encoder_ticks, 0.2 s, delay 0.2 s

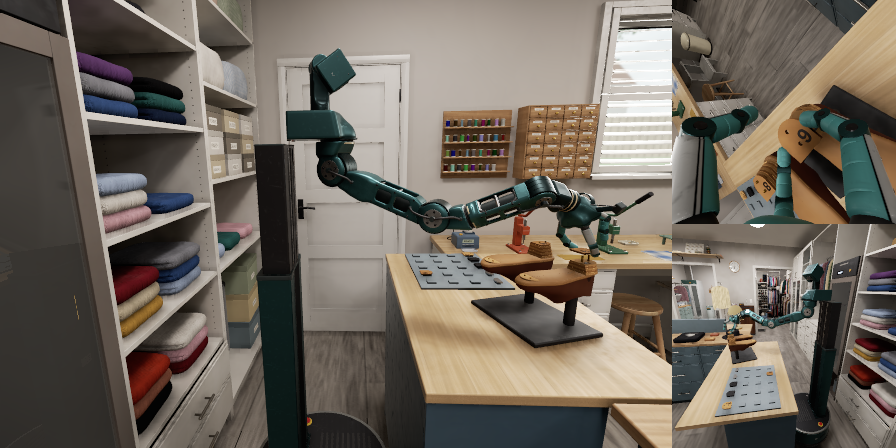R joints 25 62 53 46 -56 142, 774 -194 1165, 52 17 -84, -83 -14 -54, 58, tips 0 -43 152, 26 15 152, -34 19 154. Torso joints 737. Base. Camera 114 -1125 1433, -4 98 -21, 100 3 -2
2335,2750,2655,2567,1406,3658,58,0,-43,152,26,15,152,-34,19,154,737,0,0,2048

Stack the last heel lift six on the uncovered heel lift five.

2339,2760,2611,2586,1429,3630,43,0,-43,152,16,9,148,-24,14,152,737,0,0,2048
